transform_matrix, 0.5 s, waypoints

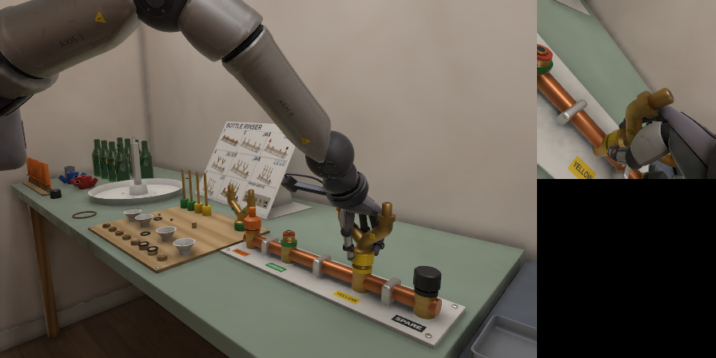R 506 -467 70, -1 -3 -100, 100 -4 -1, 29, tips 13 18 104, 18 57 104, 3 62 105, -11 56 102. Base. Camera -16 -775 318, 69 70 -20, 71 -71 -1
matrix: 0.038 0.999 -0.007 0.506 0.999 -0.038 -0.028 -0.467 -0.029 -0.006 -1.000 0.070; gripper: 0.029; thumb: 0.013 0.018 0.104; index: 0.018 0.057 0.104; middle: 0.003 0.062 0.105; ring: -0.011 0.056 0.102
base: 0.000 0.000 0.000

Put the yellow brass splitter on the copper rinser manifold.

matrix: 0.038 0.999 -0.009 0.505 0.999 -0.038 -0.027 -0.467 -0.028 -0.008 -1.000 0.068; gripper: 0.049; thumb: 0.013 0.009 0.104; index: 0.017 0.070 0.105; middle: 0.003 0.071 0.105; ring: -0.011 0.071 0.102
